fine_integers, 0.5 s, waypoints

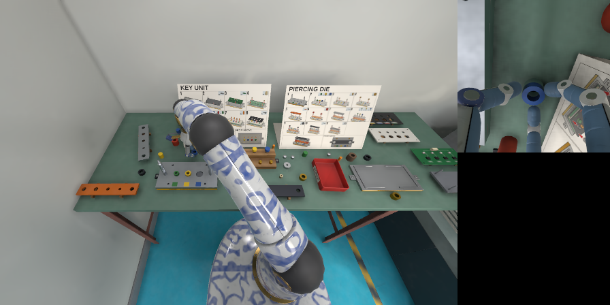R 538 316 26, 0 -2 -100, 95 -31 0, 33, tips 0 -26 145, 21 12 144, -20 12 145. Base. Camera 15 151 687, 61 0 -79, 0 -100 0
53760,31612,2627,25319,18410,-191,3283,0,-2584,14493,2073,1209,14436,-2014,1192,14451,0,0,0

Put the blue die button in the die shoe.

53752,31668,2418,25323,18410,-181,3057,0,-2343,14663,1942,1126,14642,-1869,1102,14657,3,4,1
